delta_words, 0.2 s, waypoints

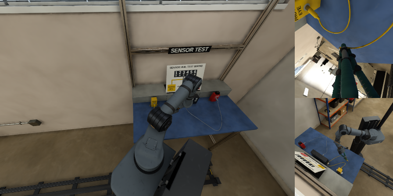R 104 803 537, -69 71 10, 72 70 1, 10. Base. Camera 892, 0 73 68, 100 0 0

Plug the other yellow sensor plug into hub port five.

R right 56 up 6 away 10 tipaway 2 cw 11 close 10 B500500500
